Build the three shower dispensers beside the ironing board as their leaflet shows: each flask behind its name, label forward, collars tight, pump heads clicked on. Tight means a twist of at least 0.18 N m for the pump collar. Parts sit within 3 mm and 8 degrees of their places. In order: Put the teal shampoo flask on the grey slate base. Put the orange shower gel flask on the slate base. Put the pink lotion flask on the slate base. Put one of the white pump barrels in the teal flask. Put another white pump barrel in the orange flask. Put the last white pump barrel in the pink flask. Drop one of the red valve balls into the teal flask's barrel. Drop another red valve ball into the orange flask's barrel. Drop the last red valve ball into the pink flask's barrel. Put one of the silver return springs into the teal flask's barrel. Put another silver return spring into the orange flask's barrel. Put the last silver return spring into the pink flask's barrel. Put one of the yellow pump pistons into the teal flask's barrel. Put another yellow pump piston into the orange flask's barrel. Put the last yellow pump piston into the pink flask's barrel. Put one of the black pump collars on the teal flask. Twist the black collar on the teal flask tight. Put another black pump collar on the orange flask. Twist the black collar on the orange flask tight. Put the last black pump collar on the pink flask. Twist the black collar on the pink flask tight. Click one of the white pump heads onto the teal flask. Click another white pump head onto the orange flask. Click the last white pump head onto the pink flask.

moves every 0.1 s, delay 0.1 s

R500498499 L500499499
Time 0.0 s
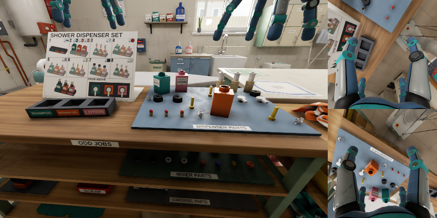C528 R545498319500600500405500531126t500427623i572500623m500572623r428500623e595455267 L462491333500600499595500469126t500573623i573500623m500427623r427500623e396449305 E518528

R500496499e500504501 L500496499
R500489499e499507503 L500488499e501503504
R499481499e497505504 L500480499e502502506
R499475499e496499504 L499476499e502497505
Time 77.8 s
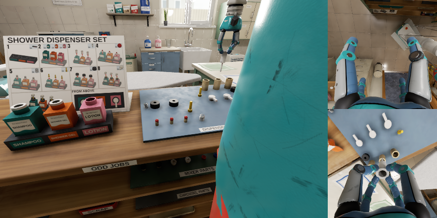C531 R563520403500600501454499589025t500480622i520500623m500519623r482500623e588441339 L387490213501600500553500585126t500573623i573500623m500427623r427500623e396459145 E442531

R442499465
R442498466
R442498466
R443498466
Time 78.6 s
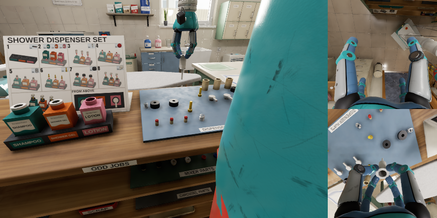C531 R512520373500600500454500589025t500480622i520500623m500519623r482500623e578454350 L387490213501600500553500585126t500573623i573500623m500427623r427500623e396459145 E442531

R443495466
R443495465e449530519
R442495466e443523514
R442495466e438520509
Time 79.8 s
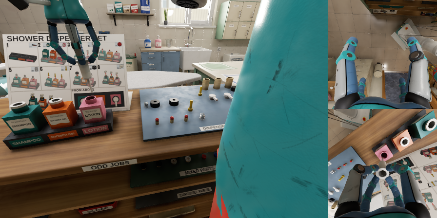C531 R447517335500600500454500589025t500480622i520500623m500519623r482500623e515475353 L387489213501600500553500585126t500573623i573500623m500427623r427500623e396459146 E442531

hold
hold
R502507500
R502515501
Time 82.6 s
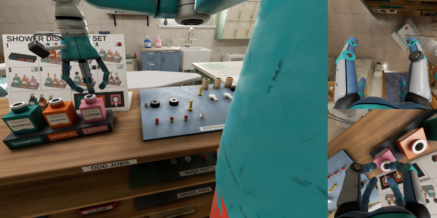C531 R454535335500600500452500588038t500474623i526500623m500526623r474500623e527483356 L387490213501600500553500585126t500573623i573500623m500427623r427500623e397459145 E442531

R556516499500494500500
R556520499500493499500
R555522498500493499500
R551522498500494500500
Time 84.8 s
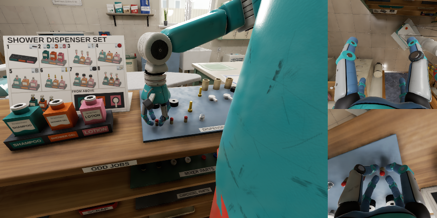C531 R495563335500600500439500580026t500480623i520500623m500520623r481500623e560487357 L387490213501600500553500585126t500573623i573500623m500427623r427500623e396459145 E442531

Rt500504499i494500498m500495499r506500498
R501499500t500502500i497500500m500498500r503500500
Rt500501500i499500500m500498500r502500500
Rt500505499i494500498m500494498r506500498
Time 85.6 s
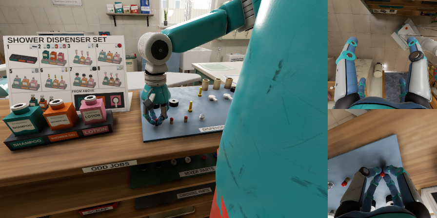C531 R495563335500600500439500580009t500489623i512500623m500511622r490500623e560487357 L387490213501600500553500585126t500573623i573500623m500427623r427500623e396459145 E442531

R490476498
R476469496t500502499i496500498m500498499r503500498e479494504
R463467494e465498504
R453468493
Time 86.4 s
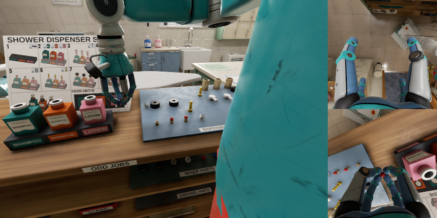C531 R465541331501600500439500580008t500489622i511500623m500511622r490500622e529485356 L387490213501600500553500585126t500573623i573500623m500427623r427500623e396459145 E442531

R442483491500500501500
R442487491
R442489491
R441489490m500497499r504500499
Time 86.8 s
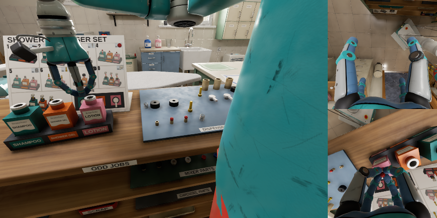C531 R436534326500600500439500580008t500489622i511500623m500511622r490500622e506484347 L387490213501600500553500585126t500573623i573500623m500427623r427500623e396459145 E442531

R441490490t500503499i495500497m500496498r504500498
R445492491i494500497r505500498
R450495493500500501500
R463501495
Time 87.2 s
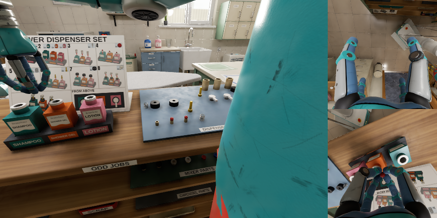C531 R412531323500600500439500580008t500489623i511500622m500510622r490500622e484480329 L387490213501600500553500585126t500573623i573500623m500427623r427500623e396459145 E442531

R476506496
R489505499t500502499i496500498m500497499r503500499
Rm500498499
hold
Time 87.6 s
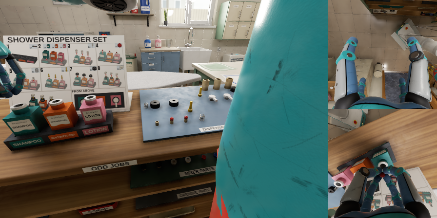C531 R405533322500600500439500580008t500489623i511500622m500511622r490500623e478479321 L387490213501600500553500585126t500573623i573500623m500427623r427500623e396459145 E442531

R501499500
hold
R501501500
R501503500
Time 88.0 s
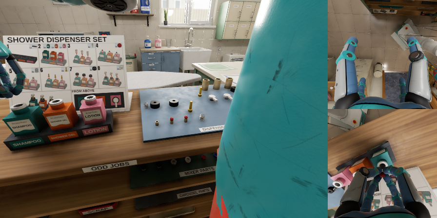C531 R405533322500600500439499580008t500489623i511500622m500511622r490500623e478479321 L387490213501600500553500585126t500573623i573500623m500427623r427500623e396459145 E442531

R501504501
R501504501
R501504500
R501504500
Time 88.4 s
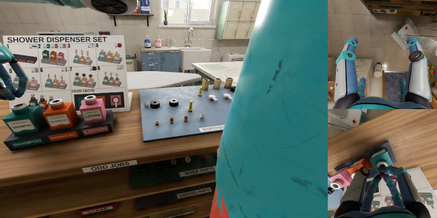C531 R405535322499600500439499579008t500489623i511500622m500511622r490500623e478481321 L387490213501600500553500585126t500573623i573500623m500427623r427500623e396459145 E442531

R501503500
R501503500
R501504500
R501504500
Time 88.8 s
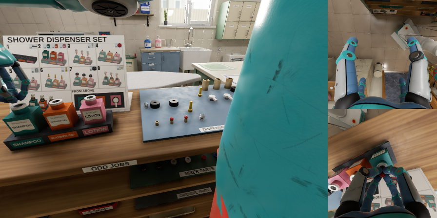C531 R405537323500600500439499580008t500489623i511500622m500511622r490500623e478482320 L387490213501600500553500585126t500573623i573500623m500427623r427500623e396459145 E442531

R501503499
R501503499
R501502499
R501502499
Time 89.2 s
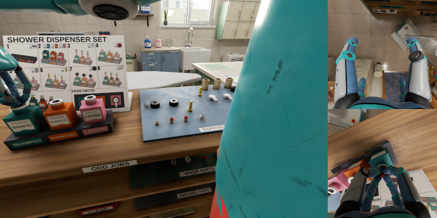C531 R406540323499600500439499580008t500489623i511500622m500511622r490500623e478483320 L387490213501600500553500585126t500573623i573500623m500427623r427500623e396459145 E442531

hold
R501498500
Rm500497499r504500498
hold
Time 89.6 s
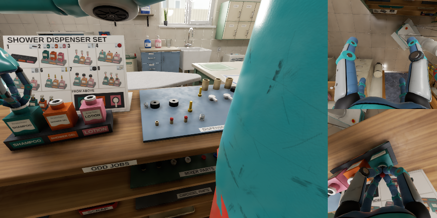C531 R406540323500600500439499580008t500489623i511500622m500511622r490500623e478483320 L387490213501600500553500585126t500573623i573500623m500427623r427500623e396459145 E442531

hold
hold
hold
Ri497500499
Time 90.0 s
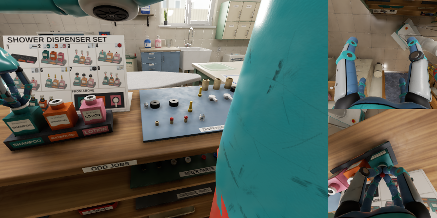C531 R406540323499600500439499580008t500489623i511500622m500511622r490500623e478483320 L387490213501600500553500585126t500573623i573500623m500427623r427500623e396459145 E442531

Rt500501500i499500500m500499500r501500500
R501498499t500499500i501500500m500501500r499500500
Rt500498500i502500500m500502500r498500500
Rt500497500i503500500m500503500r497500500
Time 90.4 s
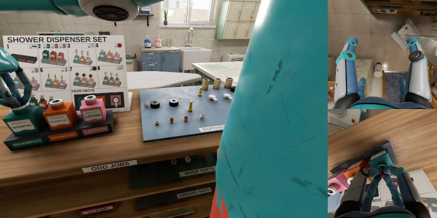C531 R406540322499600500439499579010t500488623i512500623m500512623r489500623e478483320 L387490213501600500553500585126t500573623i573500623m500427623r427500623e396459145 E442531

Rt500496500i504500500m500505500r495500500
Rt500494500i506500500m500506500r493500500
Rt500495500r494500500
Rm500504500
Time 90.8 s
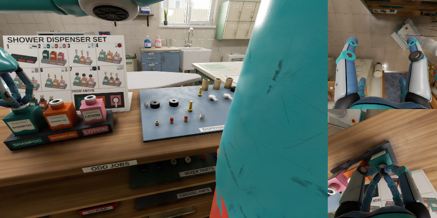C531 R406540322499600500439499580020t500483623i517500623m500516622r484500623e478483320 L387490213501600500553500585126t500573623i573500623m500427623r427500623e396459145 E442531

Rm500502500
R501497500t500499500m500502501
R503487500i501500500m500501501
R507476500r499500500
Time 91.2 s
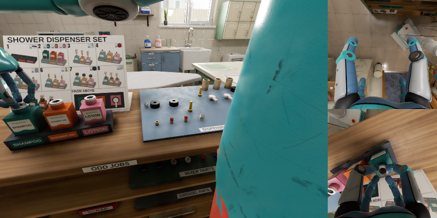C531 R406539323500600500439500580025t500481623i519500623m500519623r481500623e479482321 L387490213501600500553500585126t500573623i573500623m500427623r427500623e396459145 E442531

R520476502
R534481504
R547491507
R555500508
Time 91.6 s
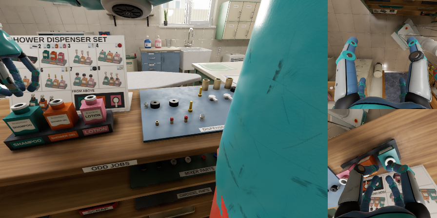C531 R416531324499600500439499579026t500480623i520500623m500520623r480500623e491482336 L387490213501600500553500585126t500573623i573500623m500427623r427500623e396459145 E442531

R559506508
R561507508e551507533
R561506508
R561507508
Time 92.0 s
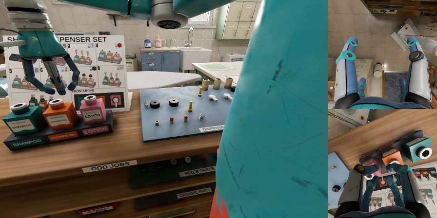C531 R441533328499600500439499579026t500480623i520500623m500520623r480500623e513486351 L387490213501600500553500585126t500573623i573500623m500427623r427500623e396459145 E442531

R560509507
R560511507
R559513508500500499500
R558515508
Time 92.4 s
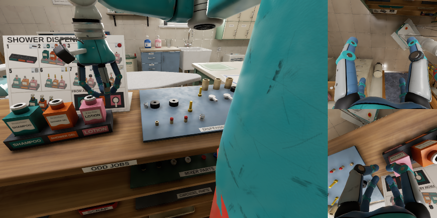C531 R467538331499600500439500580026t500480623i520500623m500520623r480500623e538486358 L387490213501600500553500585126t500573623i573500623m500427623r427500623e396459145 E442531

R558516508
R558516508
R555516507
R551517506
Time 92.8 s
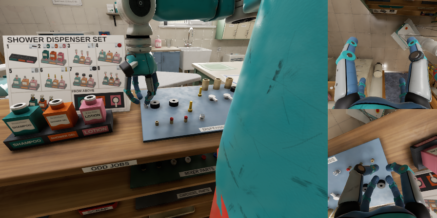C531 R495546335500600500439500580026t500480623i520500623m500520623r480500623e563479357 L387490213501600500553500585126t500573623i573500623m500427623r427500623e396459145 E442531

R539517505
R525517503
R513513502
R505506501
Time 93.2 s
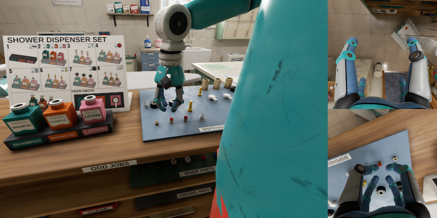C531 R507553336500600500440500580026t500480623i520500623m500520623r480500623e573475355 L387490213501600500553500585126t500573623i573500623m500427623r427500623e396459145 E442531

hold
hold
R501500499
R501509500
